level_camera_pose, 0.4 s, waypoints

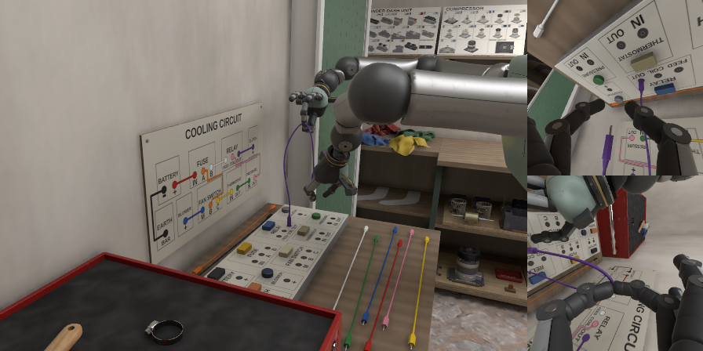R 113 203 1164, -37 42 -83, -17 -91 -38, 0, tips 0 -11 130, 23 78 145, 0 3 133, -23 78 145. L 160 399 1113, -16 83 53, -89 10 -44, 24, tips 0 21 144, 23 -102 129, 0 -21 146, -23 -102 129. Base. Camera 544, 0 29 96, 100 -1 0
R528551541463542417483409462000t500500500i500500500m500500500r500500500 L540600528484583553411510456024t500500500i500500500m500500500r500500500 B500500500

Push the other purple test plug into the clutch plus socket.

Rt500508495m500484489 L536589536491583555405510469024i500500501
